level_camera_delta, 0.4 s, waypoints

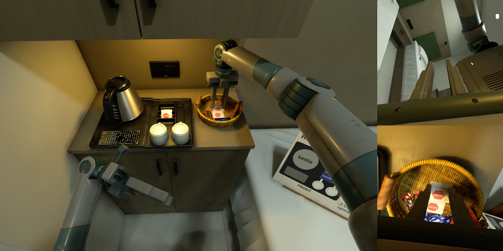R 142 558 651, 0 100 -3, 99 0 13, 40. L -61 470 173, 91 -11 -41, -17 -98 -10, 28. Base. Head -2 47. Camera 1467, 0 74 68, 100 0 0

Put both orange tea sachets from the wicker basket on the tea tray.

R503508508500500500486 L500500500 B500500500
